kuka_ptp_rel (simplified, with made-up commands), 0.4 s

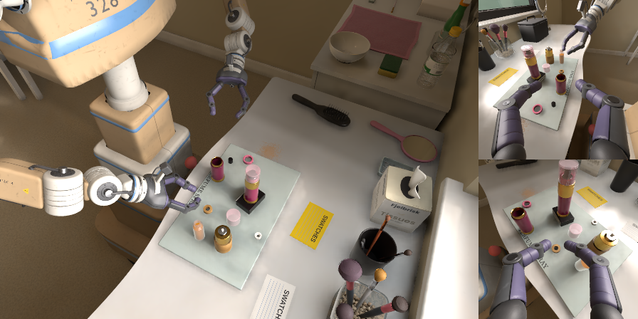R joints -4 39 -19 103 -39 -16 120, 369 -196 116, 50 60 -63, 77 -64 0, 20, tips 0 -19 145, 0 17 145. L joints 17 43 -60 103 -16 5 120, 323 55 171, 31 -89 -34, -94 -33 0, 55, tips 0 37 146, 0 -35 147. Torso joints 605. Base. Camera 671 -538 839, -28 54 -79, 88 47 1

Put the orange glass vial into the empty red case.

R: PTP_REL {A1 8.71, A2 1.38, A3 0.06, A4 -0.15, A5 -9.83, A6 -12.55, A7 15.12}
R: GRIP(28.9)
L: PTP_REL {A1 -0.03, A2 0.02, A3 0.00, A4 0.06, A5 0.03, A6 -0.03, A7 -0.02}
L: GRIP(55.6)
